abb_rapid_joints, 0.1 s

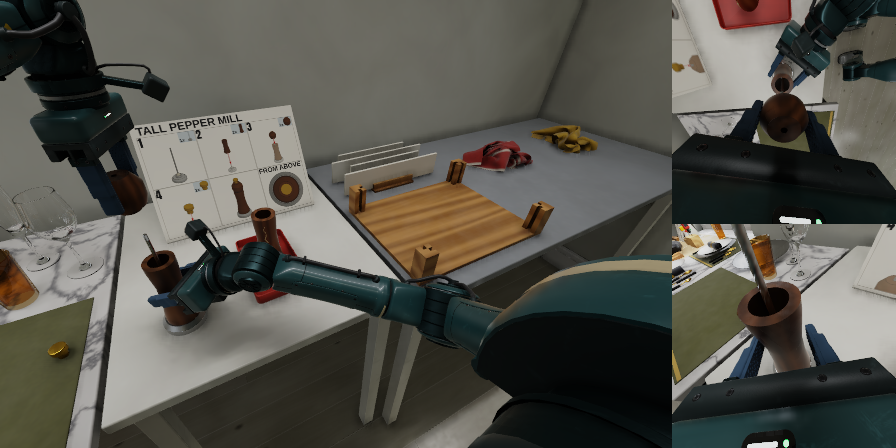R joints 39 25 -51 98 35 -41 11, 571 4 96, 65 62 -44, 69 -72 0, 58. L joints 104 -3 -82 41 -87 106 111, 566 4 295, 0 1 -100, -91 42 0, 57. Torso joints 329. Base. Camera 102 -48 511, 67 -44 -60, -55 -83 0
T_ROB_R: MoveAbsJ [38.8,24.8,-50.6,98.2,35.4,-40.7,10.9], vmax, fine, tool0;
T_ROB_R: g_MoveTo 58.4;
T_ROB_L: MoveAbsJ [104.1,-2.9,-81.7,41.0,-86.8,105.9,110.7], vmax, fine, tool0;
T_ROB_L: g_MoveTo 57.1;
Set_torso [328.6];
Set_base [0.0,0.0,0.0];

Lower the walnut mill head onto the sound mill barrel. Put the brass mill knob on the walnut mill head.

T_ROB_L: MoveAbsJ [103.8,-4.6,-81.6,39.7,-86.5,105.6,109.9], vmax, fine, tool0;
T_ROB_L: g_MoveTo 47.6;
Set_base [-0.1,0.2,0.0];
